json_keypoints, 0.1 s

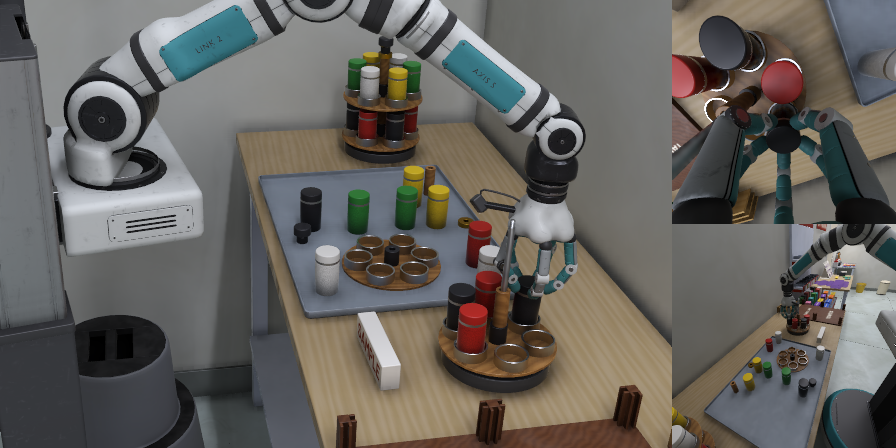R 645 -264 121, -4 -1 -100, 100 -6 -4, 35, tips 0 -26 146, 24 -8 146, 15 20 145, -15 20 145, -25 -8 145. Base. Camera -131 -1327 873, 34 82 -46, 93 -37 3
{"arm": {"points": [649.4, -263.2, 241.3, 617.6, -262.3, 122.4, 672.3, -265.5, 120.4], "thumb": [0.0, -26.0, 145.5], "index": [24.1, -7.8, 145.6], "middle": [14.8, 20.1, 145.4], "ring": [-15.1, 20.4, 145.4], "little": [-24.7, -8.1, 145.2]}, "base": [0.0, 0.0, 0.000]}

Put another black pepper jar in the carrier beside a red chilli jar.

{"arm": {"points": [649.3, -263.6, 237.3, 625.1, -263.3, 118.1, 664.9, -265.6, 116.7], "thumb": [0.0, -23.0, 144.5], "index": [19.1, -6.8, 143.6], "middle": [11.8, 16.1, 143.4], "ring": [-12.1, 16.4, 143.4], "little": [-20.7, -7.1, 143.2]}, "base": [-0.1, 0.1, 0.000]}
